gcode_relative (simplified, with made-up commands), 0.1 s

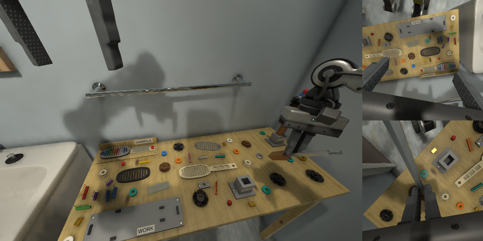R 431 -244 967, -22 4 -98, 17 99 0, 8. L 278 199 1220, 0 0 -100, 0 100 0, 110. Base. Camera 126 19 1247, 80 17 -58, 21 -98 0

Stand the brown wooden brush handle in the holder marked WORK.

T1 G91 G1 X-6.3 Y10.6 Z1.4 A0.6 B3.2 C-2.4 S5.5
